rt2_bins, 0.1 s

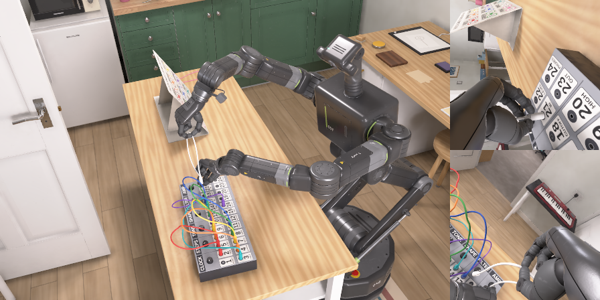R 673 -109 321, 0 0 -100, 100 -1 0, 0, tips 17 39 108, 19 51 108, 6 45 62, -10 43 56, -22 42 51. L 653 -115 88, 58 -17 -80, 28 96 -1, 0, tips 13 -40 123, 25 -59 126, 5 -51 124, -10 -41 59, -22 -41 53. Base. Camera 1096 1004 1213, -34 -70 -63, -87 49 -6

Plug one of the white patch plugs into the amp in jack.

0 128 128 128 128 128 128 253 128 128 128 128 128 128 128 128 128 128 128 128 128 128 128 126 128 132 128 128 128 192 128 130 128 128 127 128 128 126 128 128 128 128 127 129 128 128 128 128
